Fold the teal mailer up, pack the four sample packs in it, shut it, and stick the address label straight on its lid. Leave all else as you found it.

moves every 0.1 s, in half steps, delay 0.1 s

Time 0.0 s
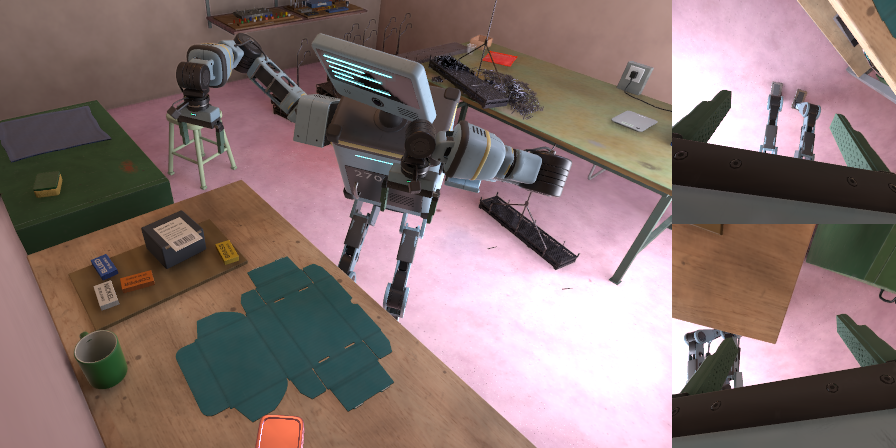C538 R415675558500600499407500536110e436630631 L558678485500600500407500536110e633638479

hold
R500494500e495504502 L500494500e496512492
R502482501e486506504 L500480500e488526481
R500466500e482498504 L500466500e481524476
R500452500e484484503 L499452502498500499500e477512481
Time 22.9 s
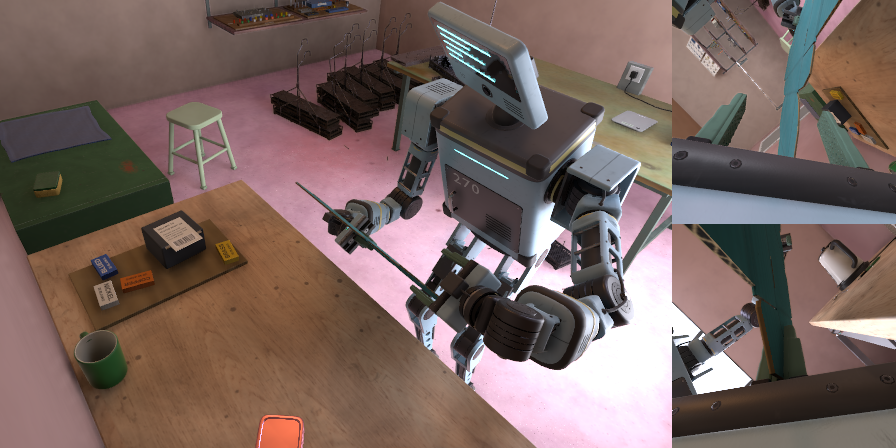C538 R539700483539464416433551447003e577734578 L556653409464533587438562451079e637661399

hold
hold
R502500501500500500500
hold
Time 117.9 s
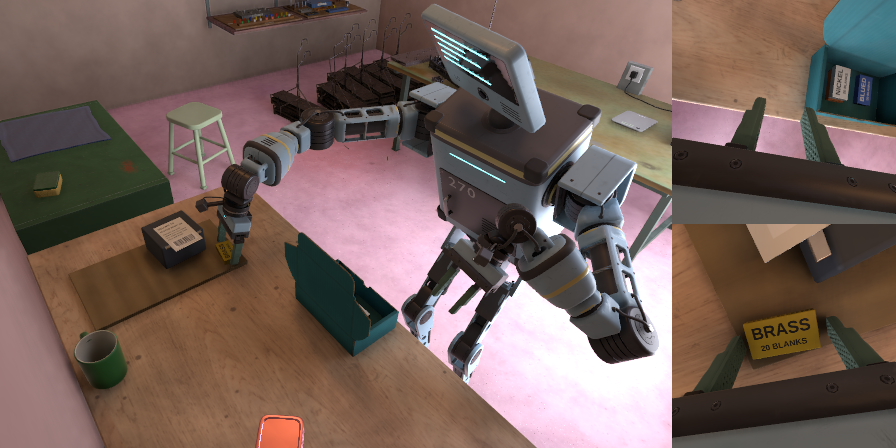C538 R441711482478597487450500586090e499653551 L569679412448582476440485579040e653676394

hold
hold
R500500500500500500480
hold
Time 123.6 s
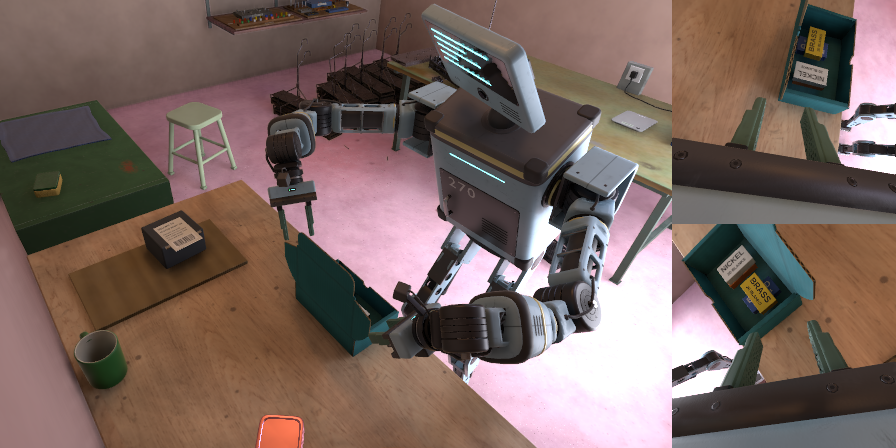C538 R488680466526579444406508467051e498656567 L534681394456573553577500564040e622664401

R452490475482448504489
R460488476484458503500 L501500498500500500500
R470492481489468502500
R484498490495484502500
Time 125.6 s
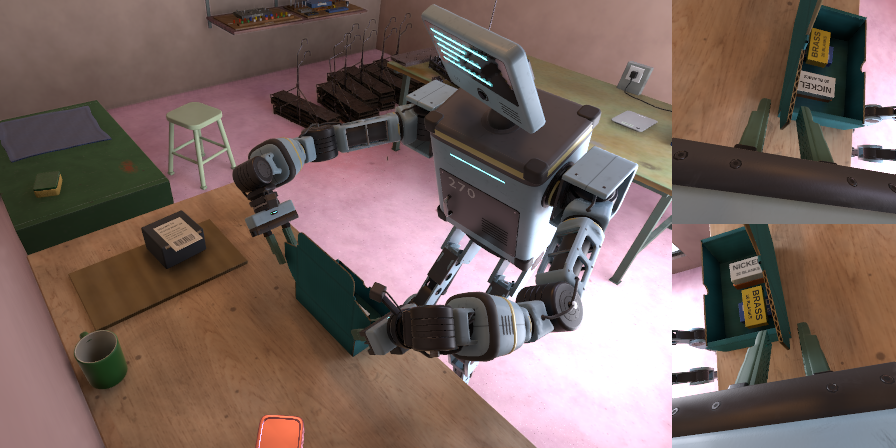C538 R487686452543573447422500437022e501662546 L527690402457573553577500563022e618669404

hold
hold
hold
hold
R502500501500508500500 L502498501499492502500
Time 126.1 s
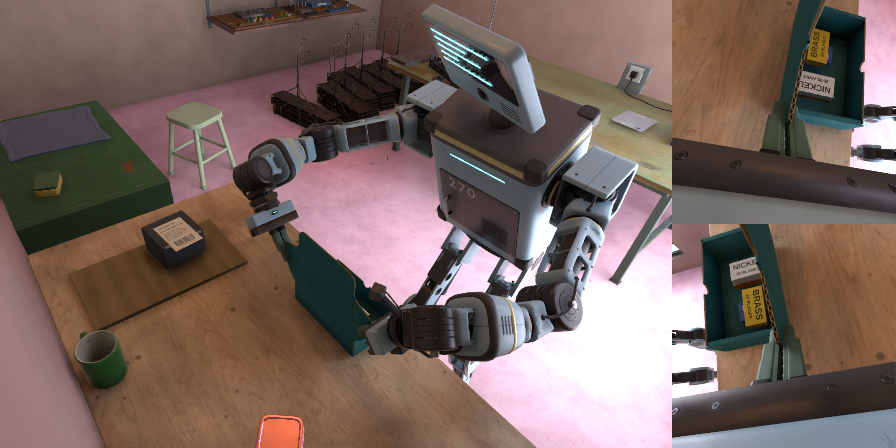C538 R487686452543573447422500437002e501662546 L527690403457573553577499563002e618669404

R504500501500518500500 L503500503499482502500
R507500504500532500500e489504551 L506500506500468500500
R511500506500544500500e488500566 L509500511500456500500
R514500507500552500500 L510500514499450502500
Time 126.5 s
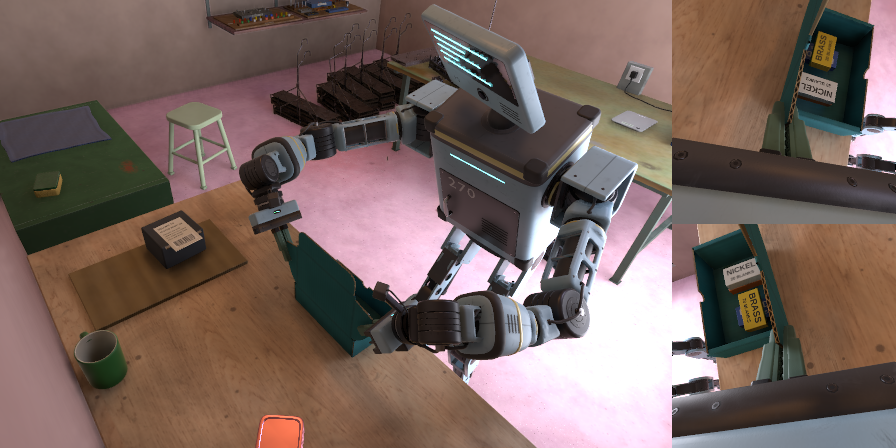C538 R488686452532573440412499452002e499663557 L528690403448573544565500576002e627675401

R517500506499554502500 L509500516499446502500
R517500506497556501500 L507502515499444504500
R518500504497556503500 L507502517499446504500
R518500502497554503500 L506504519498446506500
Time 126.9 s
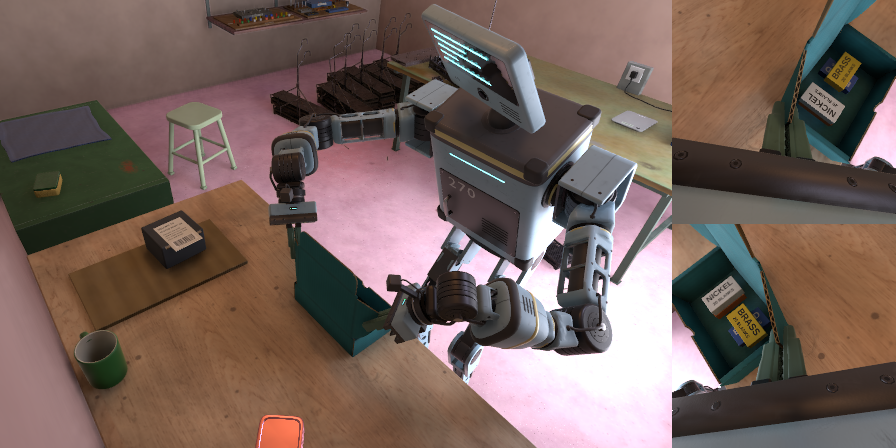C538 R491686454504571430400497491002e498662568 L530690406433572518529503596002e638681399

R518502502494554504500 L506506519497446508500
R519504500492554506500 L504508520499446510500
R518504498490554505500 L502510520498448512500
R518506498487552506500 L502512520497448514500
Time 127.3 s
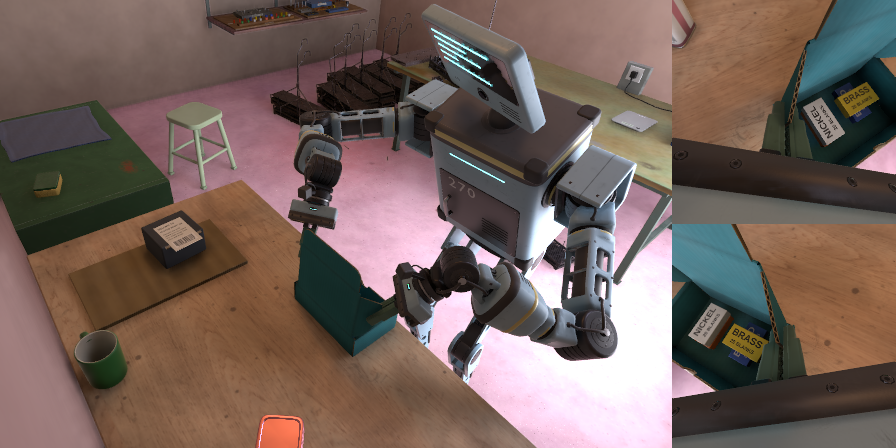C538 R495687454473566430405495532002e498664567 L531690410426566487487506599002e639687401

R518508498484552509500 L502514520496450518500
R518510498479548512500e511532451 L502518520494454523500
R520512498475544517500e514538452 L502522518493458527500e483548537
R519516500471536522500e517548462 L504526518489466532500e498550535
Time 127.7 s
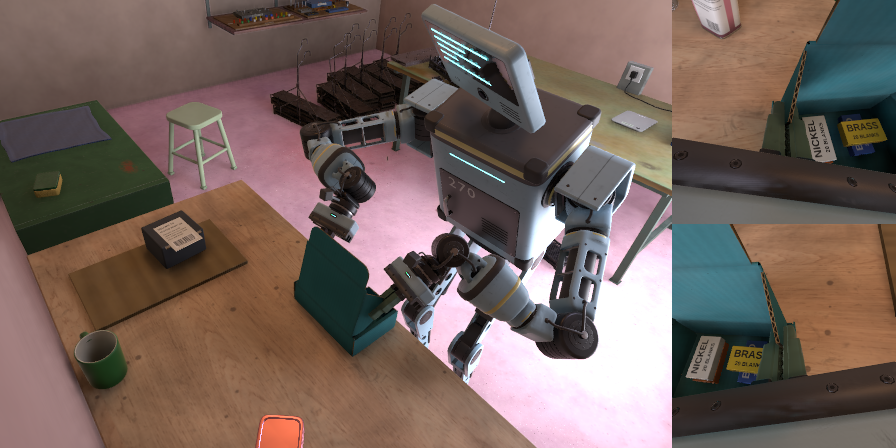C538 R499688454443552436424496565002e501672558 L532692414426552456452505587002e634696408

R516520501467526527500e522554474 L506530515483474537500e513554536
R515524505467514533500e520554492 L506534513478484539500e531554532
R513526506469506536500e520552503 L508536509474494538500e541548527
R511524506474502533500e517542506 L506534506475498529500e540536520
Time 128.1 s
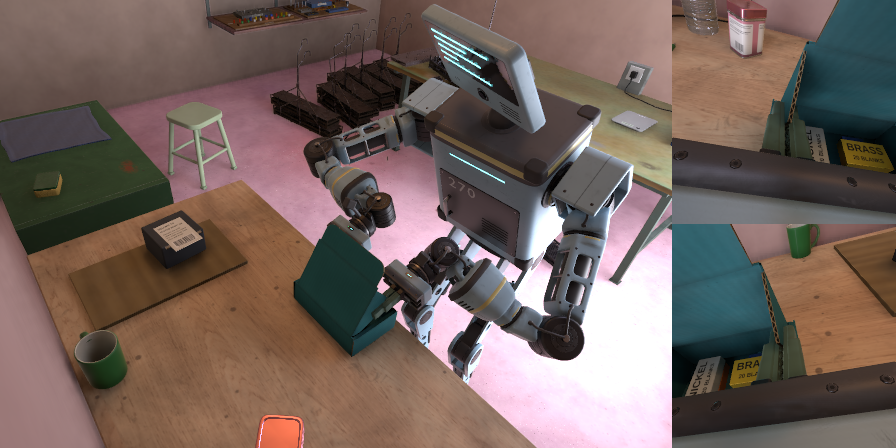C538 R503692455425521438436500577002e505683556 L534696417424520438437500578002e640707415

R507518504481500525510 L504530506480500523500e526526515
R506510502490500516504 L503522503490500511500
R503508503497500508504 L502516501497500503500
R511504510499500502500
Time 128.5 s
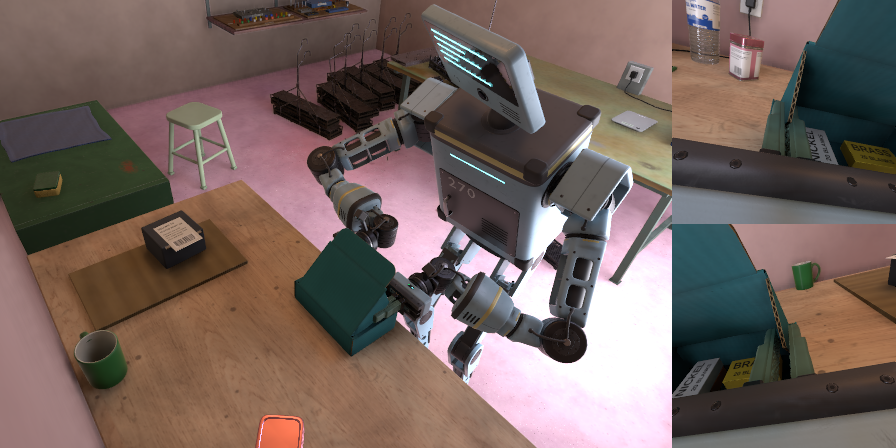C538 R504695456422500437437500578004e507688557 L535699419422499437437500578002e644711417

R524502521
R539500535e504510508
R547500542e504510508
R536498542508500501500e500502513
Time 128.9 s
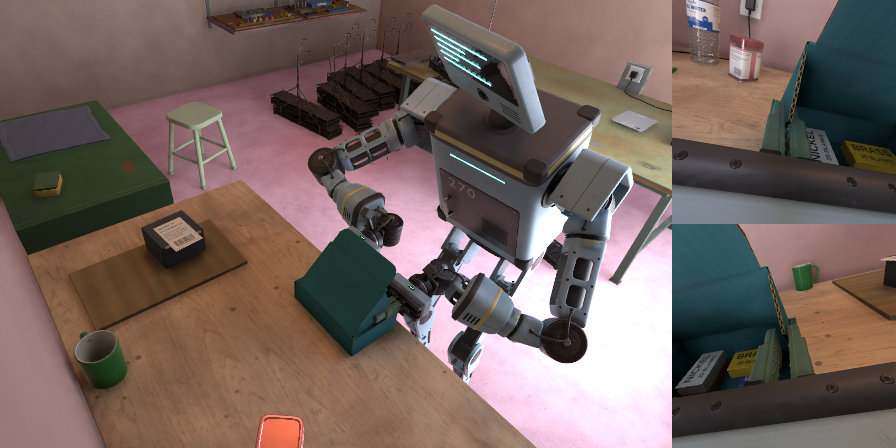C538 R511696462423500437437500577012e507690558 L535699419422498437437499578002e644711417

R516496539521500501500
R493484533540496499500
R476470528558490497503
R471456516567484496500e474436527
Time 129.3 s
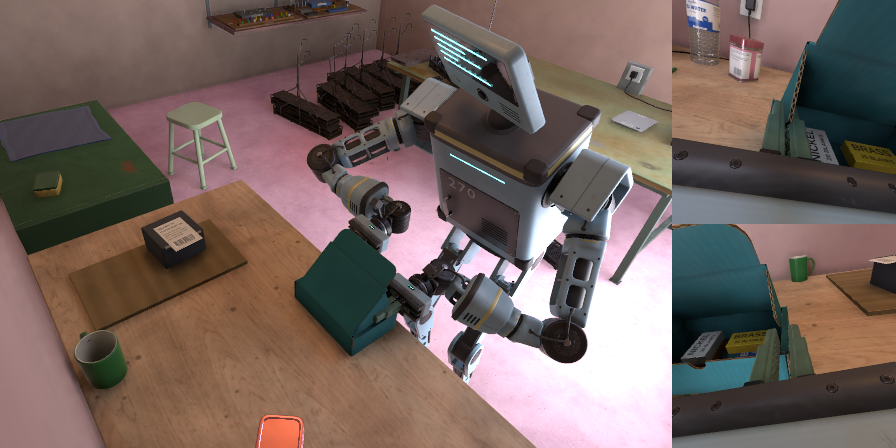C538 R513693470424514436435484574013e503682564 L535699419422498437437499578002e644711417

R477450505572482493500e484458509
R482446496572478493503e489468488
R486446491570472492500e487448470
R489446488567470489504
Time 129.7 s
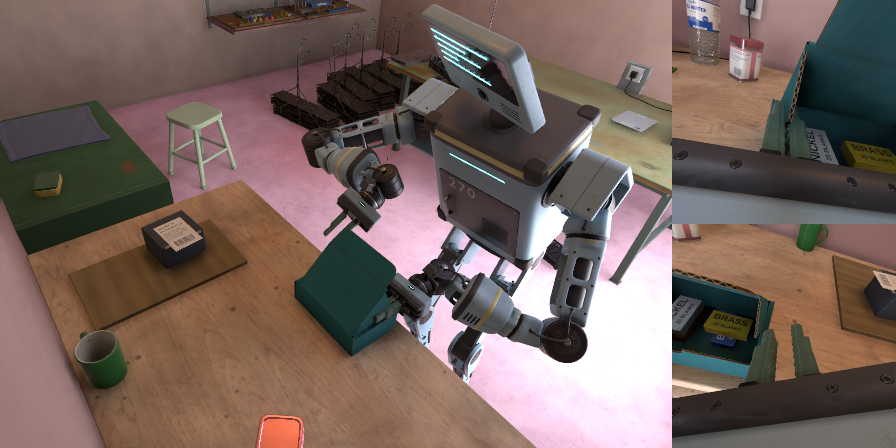C538 R508682471435549442424454546018e500672563 L535699419422498437437499578002e644711417

R494440481570462486500
R500436475574452483510
R512444464571446478500e508396429
R521458452565444476509e520390422
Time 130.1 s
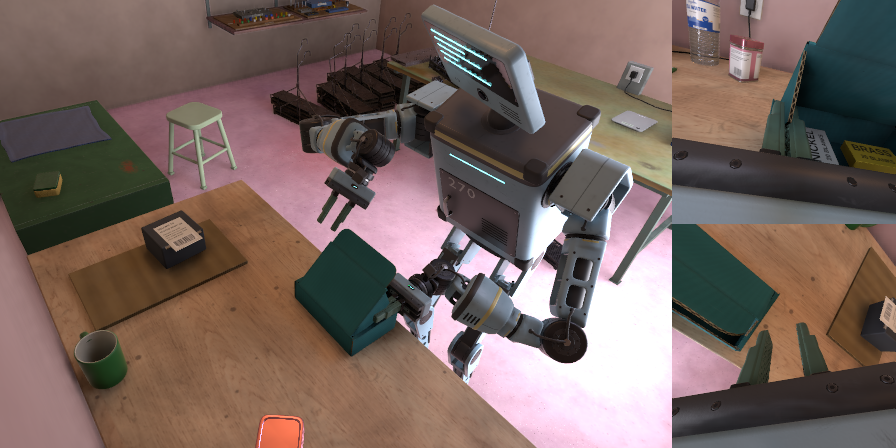C538 R508669466456581460413450494032e500652550 L535699419422498437437500578002e644711417

R526476441555448475500e533404416
R534496433545454473500e544434409
R537516436537462473506e548466409
R535526447529472478500e546478421
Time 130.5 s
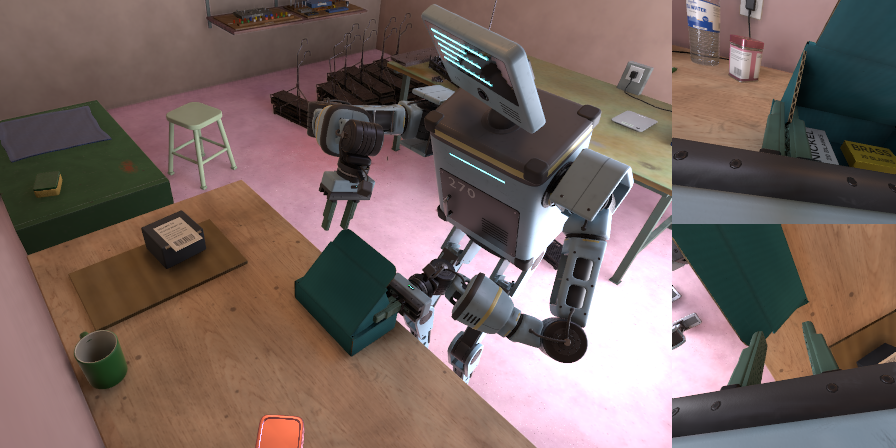C538 R514665453484598485418479447047e508637530 L535699419422498437437500578002e644710417

R531534464518484483500
R529536484510494489500
R523536500504498493500
R517542506
